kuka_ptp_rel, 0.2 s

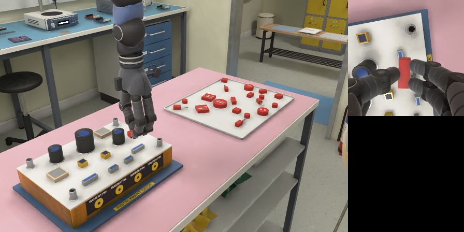R joints 94 17 -112 103 -69 0 11, 685 22 154, -3 0 -100, -96 28 3, 12, tips 0 -20 176, 15 14 178, -15 14 178. Torso joints 903. Base. Camera 108 608 616, 54 -70 -46, -79 -61 0

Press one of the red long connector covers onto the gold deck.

PTP_REL {A1 -0.36, A2 -5.50, A3 1.08, A4 -3.76, A5 -0.95, A6 1.29, A7 -2.27}
GRIP(0.0)
SET_thumb({thumb_x 0.0, thumb_y -1.4, thumb_z 1.1})
SET_middle({middle_x 0.0, middle_y -1.0, middle_z -0.2})
